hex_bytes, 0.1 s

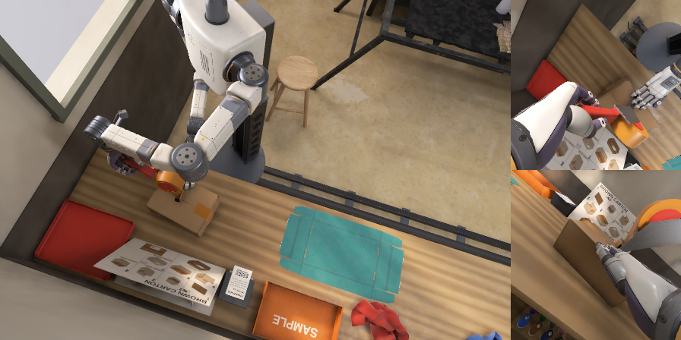R -190 1386 541, -5 93 -35, -13 -36 -93, 30, tips 55 104 74, 27 143 97, 5 154 101, -17 145 98, -40 123 85. L -364 1129 469, 65 66 -36, 62 -75 -25, 15, tips 21 -29 124, 20 -59 125, 5 -58 124, -12 -52 121, -28 -56 109. Base. Camera 2241, 6 92 38, 100 -6 0

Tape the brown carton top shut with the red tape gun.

800800800800800800D7B80080080080080080080080080080080080080080080080F87F8837EE7D382FFFC800800800800800800800800800800800800800800800800800800
